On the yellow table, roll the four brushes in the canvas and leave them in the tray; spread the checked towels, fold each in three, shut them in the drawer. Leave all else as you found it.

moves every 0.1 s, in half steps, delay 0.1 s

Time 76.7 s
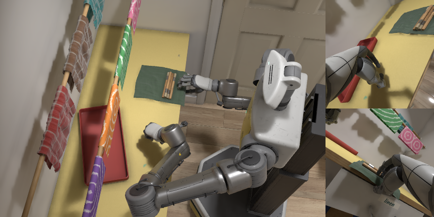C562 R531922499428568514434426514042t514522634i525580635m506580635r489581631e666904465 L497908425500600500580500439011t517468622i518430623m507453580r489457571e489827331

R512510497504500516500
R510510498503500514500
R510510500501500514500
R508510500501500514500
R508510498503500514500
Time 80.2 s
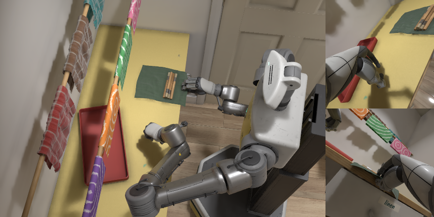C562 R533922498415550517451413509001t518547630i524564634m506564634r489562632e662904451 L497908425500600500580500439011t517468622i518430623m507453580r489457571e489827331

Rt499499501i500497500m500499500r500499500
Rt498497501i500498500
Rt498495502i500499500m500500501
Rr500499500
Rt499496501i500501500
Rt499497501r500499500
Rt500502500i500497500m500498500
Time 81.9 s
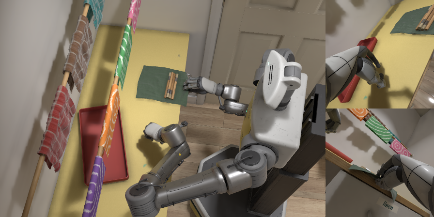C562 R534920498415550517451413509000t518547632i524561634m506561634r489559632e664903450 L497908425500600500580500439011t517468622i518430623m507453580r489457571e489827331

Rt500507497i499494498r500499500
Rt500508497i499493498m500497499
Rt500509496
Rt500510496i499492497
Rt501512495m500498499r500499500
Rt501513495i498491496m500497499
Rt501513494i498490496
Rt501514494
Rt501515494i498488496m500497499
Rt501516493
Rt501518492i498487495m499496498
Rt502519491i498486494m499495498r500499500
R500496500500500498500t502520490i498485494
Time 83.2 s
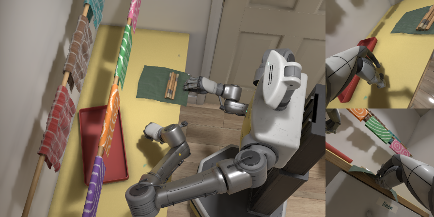C562 R535920498415550517451413509000t518549632i525561635m506557634r489557632e665903450 L497908425500600500580500439011t517468622i518430623m507453580r489457571e489827331

R498490500498500492500t502521490
R496484501497500486500t502521490
R494480501495500481500t502520490m500496498
R492478502494500477500t502520490r500499500
R491478504496500474500t502520490
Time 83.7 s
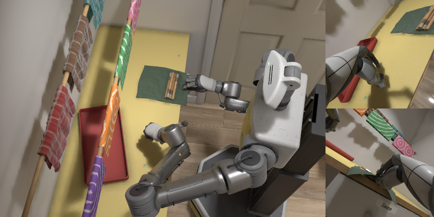C562 R534917498421560515442420512000t519550632i526561635m506557634r489556632e667902456 L497908425500600500580500439011t517468622i518430623m507453580r489457571e489827331

R490478502496500474500t502520490
R488478503494500475500t502520490
R486480503494500477500t502520491
R486482503496500476500t502520491
R486482501496500474500t502520491
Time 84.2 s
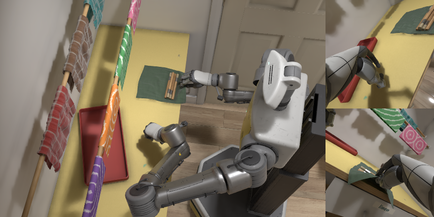C562 R531913499437576513425435515000t519550632i526561635m506557634r489555632e667903479 L497908425500600500580500439011t517468622i518430624m507453580r489457571e489827331

R486482503496500474500t502520490i496484493m500495498
R484484504494500475500t502520490
R484484502494500475500t502520490
R482484502496500474500t502520490e430498578
R482484502496500474500t502520490e425496573
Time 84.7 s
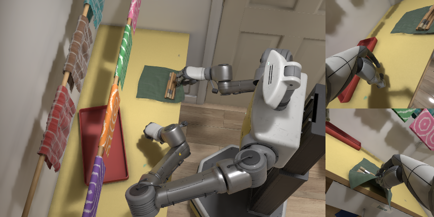C562 R527909500456589508413455518000t519551632i526561635m506557634r489555632e656903501 L497908425500600500580500439011t517468622i518430624m507453580r489457571e489827331

R482484504496500474500t502520490e421496566
R482484502494500475500t502520490e417498557
R482486502494500475500t502520490e415496549
R482490502496500474500t502520490
R480492503496498474500t502520490
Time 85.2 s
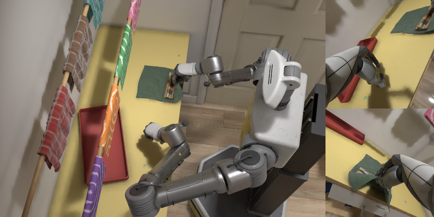C562 R523907500477597504405477519000t519551632i526561635m506557634r489555632e636902517 L497908425500600500580500439011t517468622i518430623m507453580r489457571e489827331

R480494503496498474500t502520490
R481494505496500474500t502520490
R478496503496500474500t502520490
R480496503495500479500t502520490
R486496501496500482500t502520490
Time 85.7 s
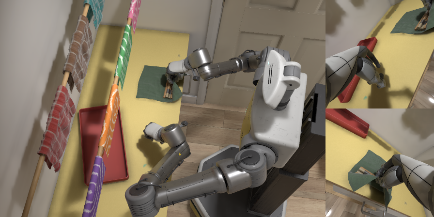C562 R518906501500600500402500519000t519551632i526561635m506557634r489555632e616899525 L497908425500600500580500439011t517468622i518430623m507453580r489457571e489827331

R492496500497500488500t502519490
Rt502519490
Rt502519490
Rt502519490
Rt502519490
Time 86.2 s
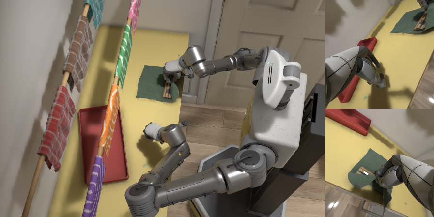C562 R517906501507600498402507519000t519551632i526561635m506557634r489555632e609898526 L497908425500600500580500439011t517468622i518430623m507453580r489457571e489827331

Rt502519490
Rt502520490
Rt502520490
Rt502520490
Rt502520490
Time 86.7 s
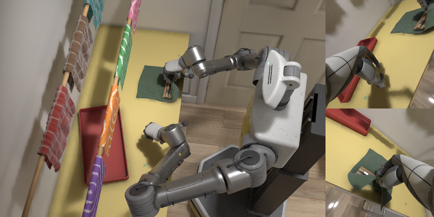C562 R517906501507600498402507519000t519551632i526561635m506557634r489555632e609898526 L497908425500600500580500439011t517468622i518430623m507453580r489457571e489827331

Rt502520490
Rt502520490
Rt502520490
Rt502520490
Rt502520490
Rt502520490
Rt502520490
R498498500499500496500t502520490
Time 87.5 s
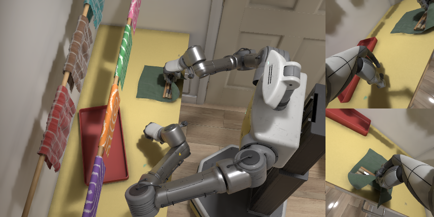C562 R517906501507600498402507519000t519551632i526561635m506557634r489555632e609898526 L497908425500600500580500439011t517468622i518430623m507453580r489457571e489827331

R494498501498500492500t502520490
R488500501499500486500t502520490
R484502502498500482500t502519490
R482502502497500478500t502519490e446478515
R482502502494500477500t502519490e447466529
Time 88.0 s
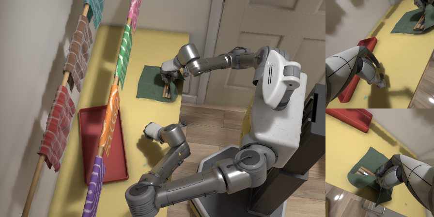C562 R514907502518598497404518519000t519551632i526561635m506557634r489555632e602896527 L497908425500600500580500439011t517468622i518430623m507453580r489457571e489827331

R482502504494500477500t502519490e451458536
R484504504494500477500t502519490e453456536
R484504502497500478500t502519490e455454533
R484506502497500478500t502519490e456454529
R484506502495500479500t502519490e459454524
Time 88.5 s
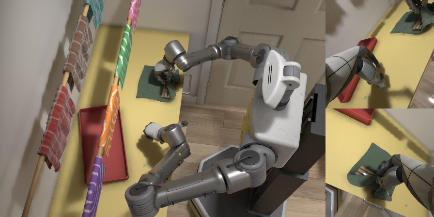C562 R510908503538592493410539518000t519551631i526561635m506557634r489555632e590886535 L497908425500600500580500439011t517468622i518430624m507453580r489457571e489827331

R486508503495500479500t502519491e460456522
R486508503495500479500t502519491e460456520
R486510501495500479500t502519491e456458515
R488508501495500481500t502519490e464462511
R492506502497500486500t502519490e471472507
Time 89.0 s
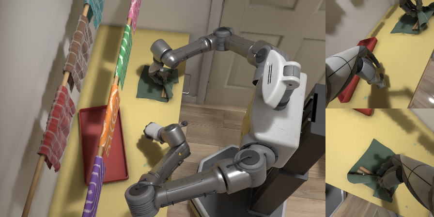C562 R507910503556582489420557516000t519551632i526561636m506557634r489555632e579875541 L497908425500600500580500439011t517468622i518430623m507453580r489457571e489827331

R496502501498500492500t502519490e482484504
Rt502519490
Rt502519490
Rt502519490
Rt502519490
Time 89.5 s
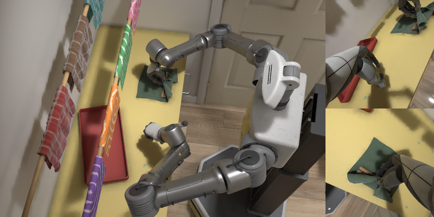C562 R506911504561579488423562515000t519551631i526561636m506557634r489555632e576871542 L497908425500600500580500439011t517468622i518430624m507453580r489457571e489827331

Rt502519490 Lt501496501i500496501m500500502
Rt502519490 Lt503480503i498475507m499496523r500501511
Rt502519490 Lt508452496i503438498m497458553r498485543
Rt502519490 Lt512438483i505426482m497401540r494435556
Rt502519490 Lt510451479i510449480m498392508r493397529
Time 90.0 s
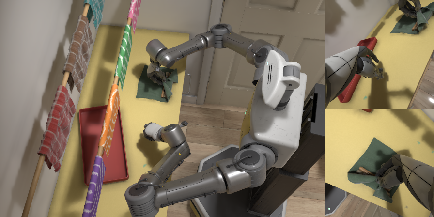C562 R506911504560579488423562515000t519551631i526562636m506557634r489555632e576871542 L497908425500600500580500439011t521437625i518386629m504434623r488453601e489827331

Rt502519490 Lt506473483i509476483m502427481r494404490
Rt502519490 Lt503489490i506491491
Rt502519491 Lt502493492m501490491
Rt502519491 Lt501496495m500494494r500495495
Rt502519490 L511498504
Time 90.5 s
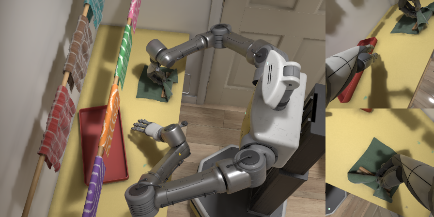C562 R506911504560579488423562515000t519551631i526562636m506557634r489555632e576871542 L497908425500600500580500439039t530396602i529346605m505337613r481345607e489827331

Rt502519490 L528498512496498499500
Rt502519490 L546500522491496498500
Rt502519490 L561498533487496499500e484504588
Rt502519490 L567498538485496499500
Rt502519490 L568498537484494500500
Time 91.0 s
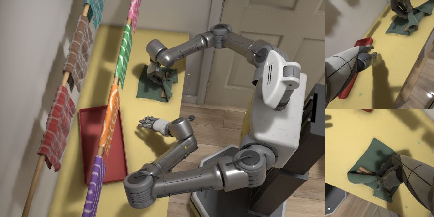C562 R506911504560579488423562515000t519551631i526562636m506557634r489555632e576871542 L507908430501600493581495442039t530395601i529345605m505335610r481344605e487829341

Rt502519490 L564500536484494500500
Rt502519490 L560500537485494499500
Rt502519490 L556498538485494499500
Rt502519490 L554498536485496499500e512502592
Rt502519490 L550500535487496499500e516502585
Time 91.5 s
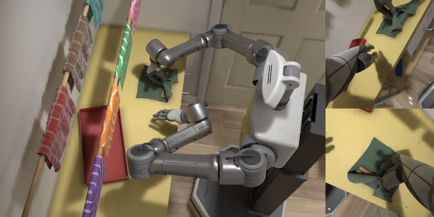C562 R506911504560579488423562515000t519551631i526562636m506557634r489555632e576871542 L522908440503598480584487448039t530395601i529345605m505335610r481344605e487833368

Rt502519490 L546500536489496498500
Rt502519490 L543502535
Rt502519490 L541504535
Rt502519491 L537508534500500500500
Rt502519491 L535512535
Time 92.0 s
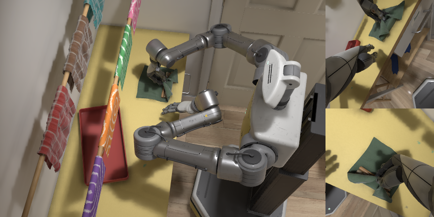C562 R506911504560579488423562515000t519551631i526562636m506557634r489555632e576871542 L534909449504596474585483450039t530395601i529345605m505335610r481344605e492836387

Rt502519490 L533514533
Rt502519490 L533516533e523512544
Rt502519490 L525514529e519510535
Rt502519490 L518510523
Rt502519490 L511504512
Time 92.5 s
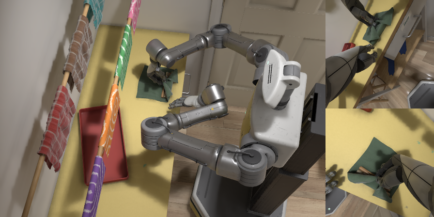C562 R506911504560579488423562515000t519551631i526562636m506557634r489555632e576871542 L541913458504596473585483451039t530395601i529345605m505335610r481344605e498840399

Rt502519490
Rt502519490 L501500498
Rt502519490
Rt502519490
Rt502519490
Rt502519490
Rt502519490 L500498500
Rt502519491 L497498505
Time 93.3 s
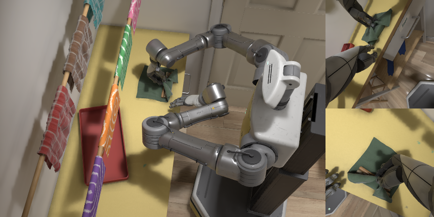C562 R506911504560579488423562515000t519551631i526562636m506557634r489555632e576871542 L542914459504596474585483450039t530395601i529345605m505335610r481344605e499841400

Rt502519491 L492498510
Rt502519490 L487500513
Rt502519490 L483500514
Rt502519490 L482498512
Rt502519490 L484498510
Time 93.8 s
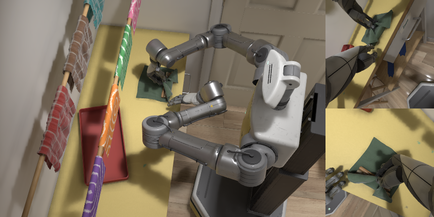C562 R506911504560579488423562515000t519551631i526562636m506557634r489555632e576871542 L539914462504596473585483450039t530395601i529345605m505335610r481344605e499840401

Rt502519490 L483498508
Rt502519490 L481498507
Rt502519490 L479498507
Rt502519490 L479498505
Rt502519490 L479496505
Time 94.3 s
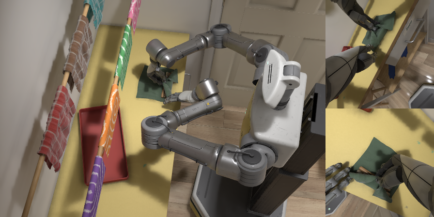C562 R506911504560579488423562515000t519551631i526562636m506557634r489555632e576871542 L534914465504596473585483450039t530395601i529345605m505335610r481344605e498839400

Rt502519490 L479496505
Rt502519490 L480498503e495488495
Rt502519490 L480500503
Rt502519491 L478500503
Rt502519491 L478500503
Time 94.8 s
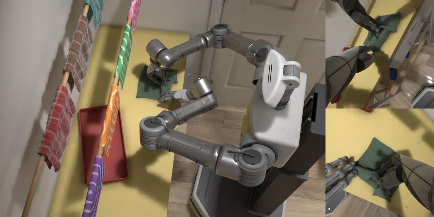C562 R506911504560579488423562515000t519551631i526562636m506557634r489555632e576871542 L528914467504596473585483450040t530395601i529345605m505335610r481344605e496837398

Rt502519490 L478502501
Rt502519490 L480502501
Rt502519490 L480504501
Rt502519490 L480504501
Rt502519490 L480506501i501501501
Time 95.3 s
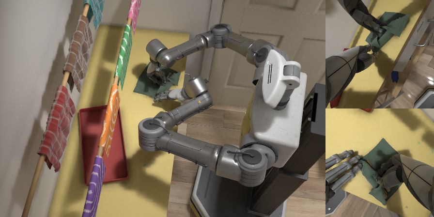C562 R506911504560579488423562515000t519551631i526562636m506557634r489555632e576871542 L522915468504596474585483450040t530395601i529344604m505335610r481344605e495836396

Rt502519490 L480506501i501501502
Rt502519490 L477506499
Rt502519490 L479506499
Rt502519490 L481506498
Rt502519490 L484506500
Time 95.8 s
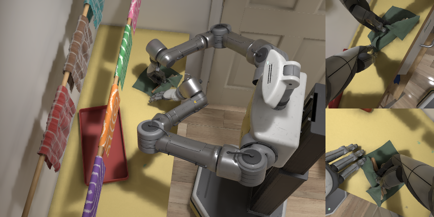C562 R506911504560579488423562515000t519551631i526562636m506557634r489555632e576871542 L516916468504596473585483450040t530395601i529345605m505335610r481344605e494837394

Rt502519490 L487504499i500500499
Rt502519490 L493502498
Rt502519491
Rt502519491
Rt502519490 Li499500500
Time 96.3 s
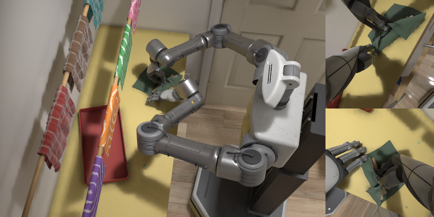C562 R506911504560579488423562515000t519551631i526562636m506557634r489555632e576871542 L514918469504596474585483450040t530395601i529345604m505335610r481344605e494837393

Rt502519490
Rt502519490 L501492498
Rt502519490 L502486500e499488504
Rt502519490 L502480500e496480501
Rt502519490 L504476499
Rt502519490 L509476502498504500500
Rt502519490 L512482507498508500500
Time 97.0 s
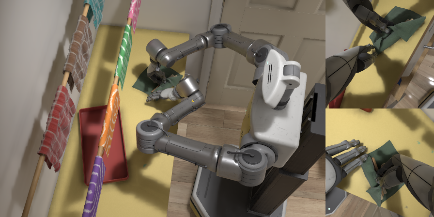C562 R506911504560579488423562515000t519551631i526562636m506557634r489555632e576871542 L514914469504596474585483450040t530395601i528345604m505335610r481344605e494834393

Rt502519490 L518486516498510500500
Rt502519490 L520490522499510502500
Rt502519490 L519498520499508502500
Rt502519490 L514506515
Rt502519491 L511512510500502500500
